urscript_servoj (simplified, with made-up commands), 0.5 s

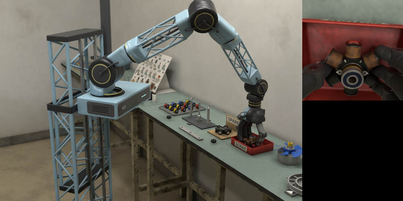R joints -8 55 27 96 -37 38 -86, 683 323 39, 0 0 -100, -79 62 0, 62, tips 0 -45 175, 30 41 178, 0 41 178, -30 41 178. Torso joints 562. Base. Camera 969 -1486 793, -40 87 -30, 91 42 -1
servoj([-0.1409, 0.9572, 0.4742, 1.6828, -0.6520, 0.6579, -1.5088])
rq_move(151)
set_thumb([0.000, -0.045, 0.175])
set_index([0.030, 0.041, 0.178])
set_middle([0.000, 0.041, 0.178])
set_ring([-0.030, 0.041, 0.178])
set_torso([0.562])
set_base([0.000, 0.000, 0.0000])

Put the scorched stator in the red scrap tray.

servoj([-0.1445, 0.9692, 0.4685, 1.6789, -0.6564, 0.6511, -1.5065])
rq_move(176)
set_thumb([0.000, -0.012, 0.167])
set_index([0.030, 0.021, 0.174])
set_middle([0.000, 0.022, 0.174])
set_ring([-0.030, 0.021, 0.174])
set_base([0.000, 0.000, 0.0004])
